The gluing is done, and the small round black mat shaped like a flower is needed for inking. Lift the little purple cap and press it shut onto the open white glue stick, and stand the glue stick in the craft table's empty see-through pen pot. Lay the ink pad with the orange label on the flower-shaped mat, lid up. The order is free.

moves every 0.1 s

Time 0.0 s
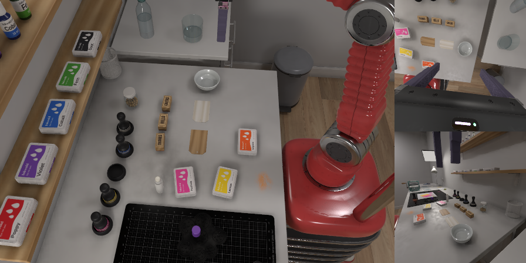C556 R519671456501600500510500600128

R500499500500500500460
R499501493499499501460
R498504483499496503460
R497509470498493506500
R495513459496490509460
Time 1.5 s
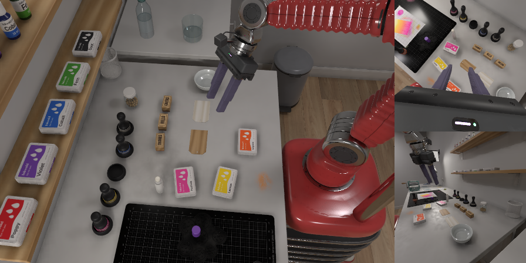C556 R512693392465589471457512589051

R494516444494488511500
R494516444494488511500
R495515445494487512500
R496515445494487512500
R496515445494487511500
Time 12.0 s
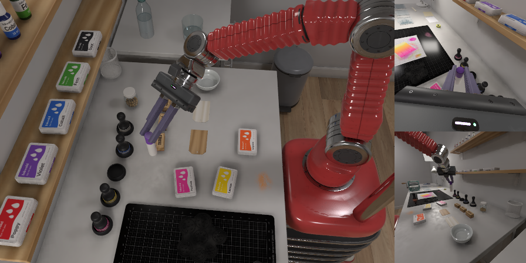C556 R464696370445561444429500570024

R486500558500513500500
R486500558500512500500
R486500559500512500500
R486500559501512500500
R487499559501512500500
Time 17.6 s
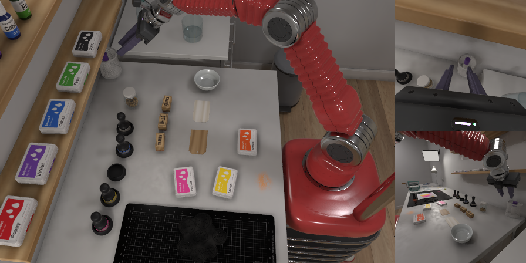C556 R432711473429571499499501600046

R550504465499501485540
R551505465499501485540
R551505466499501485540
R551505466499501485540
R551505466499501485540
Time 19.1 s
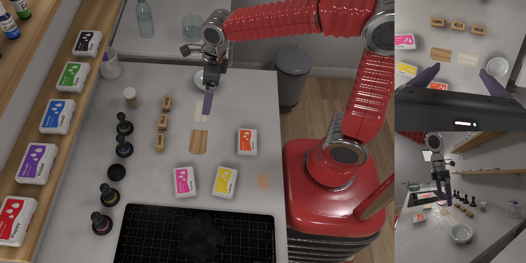C556 R510717419494600499507501600125

R551501465499501485500
R551501466499501485500
R550501466499501485500
R546503470499501484500
R539507474499501484500
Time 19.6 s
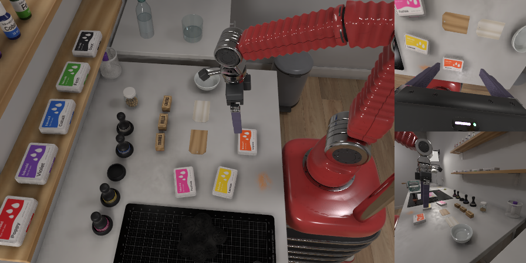C556 R535719403519598499509500600125

R531520478499501489500
R525531482
R515531490
R506524496
R501513499
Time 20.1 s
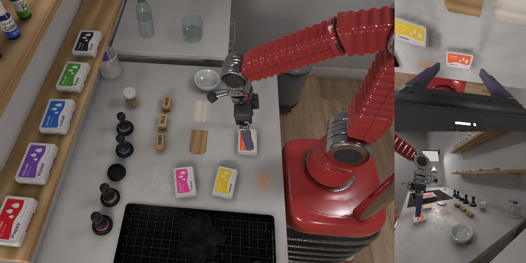C556 R544732397526597498509500600125

hold
hold
hold
R499509497
R498519495
R499524496
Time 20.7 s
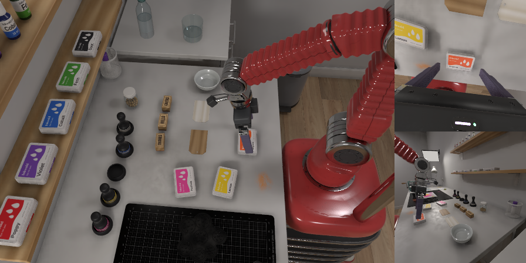C556 R544737396526597498509500600125

R499523498
R500521499
R500515500
R500508500
R500502500
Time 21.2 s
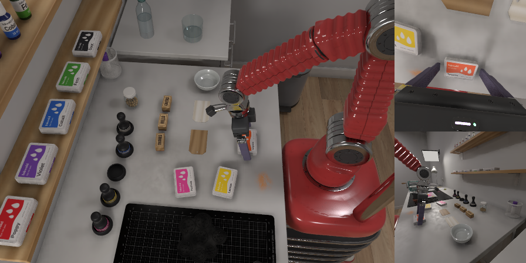C556 R543746395526597498509500600125

hold
R500498500500500500460
R500499500500500500460
R500499500500500500460
R501499500500500500460
R500499500500500500460
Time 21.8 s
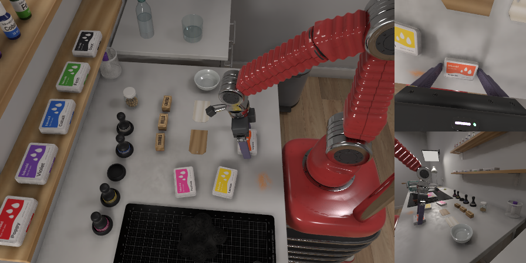C556 R543746395526597498509500600106

R500499500500500500460
R500499500500500500460
R501499500500500500490
R500499500500500500490
R500499500500500500490
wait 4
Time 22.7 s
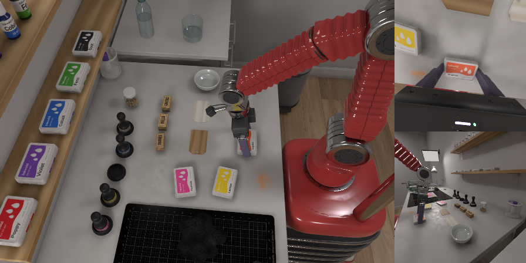C556 R543746395526597498509500600098

R500488500
R500476500
R500462499
R498454495
R493452485
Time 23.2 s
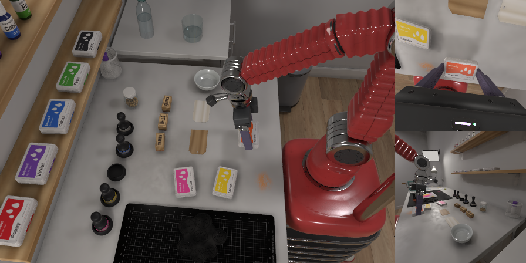C556 R542730394525597498509500600098

R486458473
R480471462499499499500
R476484454
R474493450
R474498449
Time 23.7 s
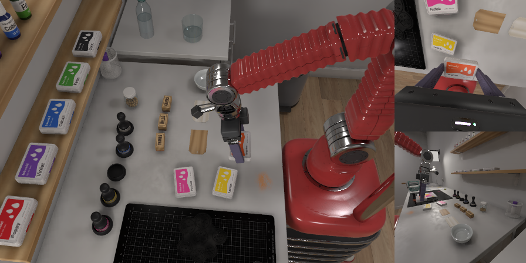C556 R531719373526597499508499600098

R473499449
R473500449
R473500449
R473500449
R473499449
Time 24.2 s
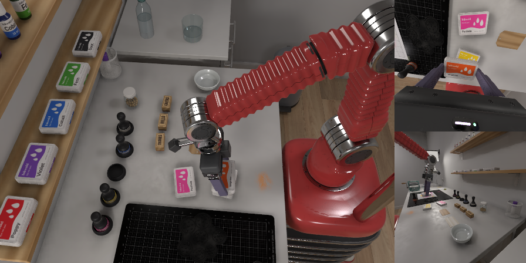C556 R517720347526597498508499600098

R474499449
R474499449
R473500449
R475503452
R478505457
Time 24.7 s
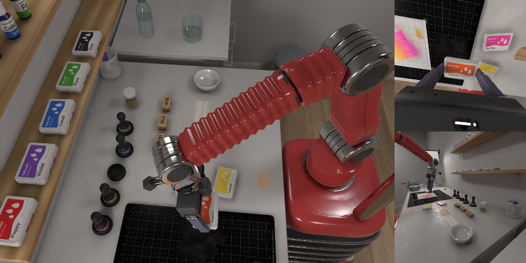C556 R504720322526597498509499600098

R484509469
R490512481
R495509491
hold
hold
hold
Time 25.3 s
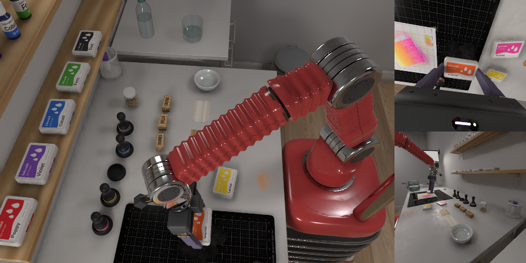C556 R500724315525597497509500600098

R500509500
R500519500
R500529500
R500532501
R500529501
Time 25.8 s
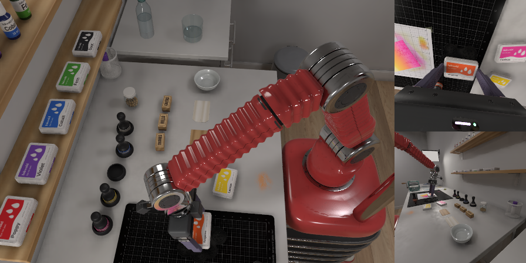C556 R500735315526597498509500600098

R500521500
R500515500
R500511500
R501506500
hold
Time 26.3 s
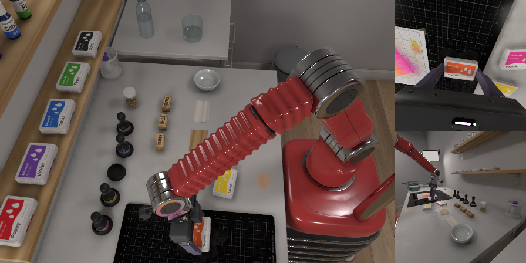C556 R500743316526597498509500600098

hold
hold
R500499500500500500517
hold
hold
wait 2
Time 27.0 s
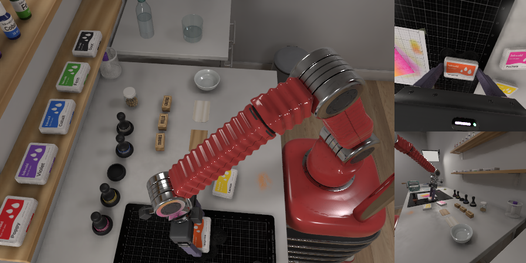C556 R500743315525597498509500600109

hold
hold
hold
R500494500
R500486500
R501474500
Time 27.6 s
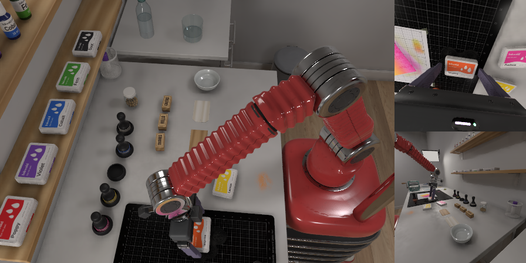C556 R500740315525597497509500600115

R501465501
R500459500
R500459500
R501464500
R501473501500500499500
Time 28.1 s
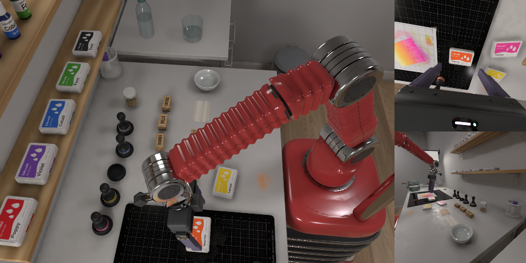C556 R500721316525597497509500600115

R501483500
hold
hold
R500499500
hold
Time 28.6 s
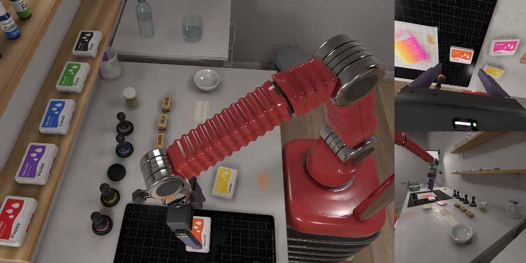C556 R500718316526597497509500600115

hold
hold
hold
hold
hold
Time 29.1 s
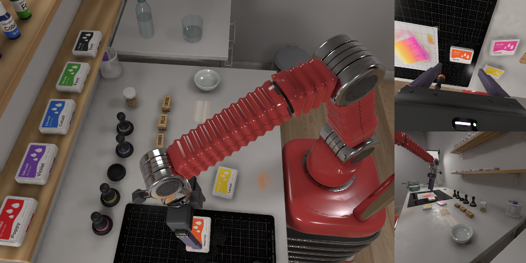C556 R500718316526597497509500600115

done
